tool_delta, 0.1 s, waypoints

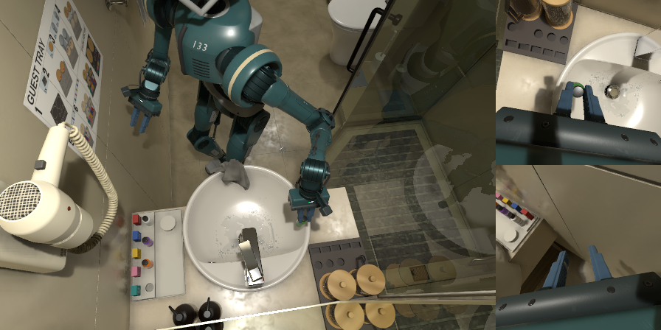R -370 930 580, -42 74 -53, -79 1 62, 35. L 210 920 243, 4 92 -39, -99 -2 -14, 17. Base. Camera 1912, 3 91 42, 100 -3 0

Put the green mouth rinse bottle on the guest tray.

R500500501500499500500 L516450511512500474495 B500500500
